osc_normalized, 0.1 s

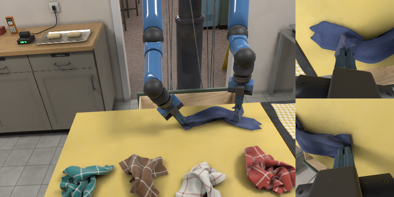R 572 -119 836, -16 50 -85, 36 -77 -53, 3. L 556 124 884, 0 1 -100, -39 -92 0, 3. Base. Camera 1492 -210 1547, -84 -4 -54, -1 100 -7

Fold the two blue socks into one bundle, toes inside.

[0.000, 0.000, 0.000, 0.000, 0.000, 0.000, 1.00, -0.015, -0.054, -0.004, 0.001, -0.001, 0.030, 1.00, 0.000, 0.000, 0.000]
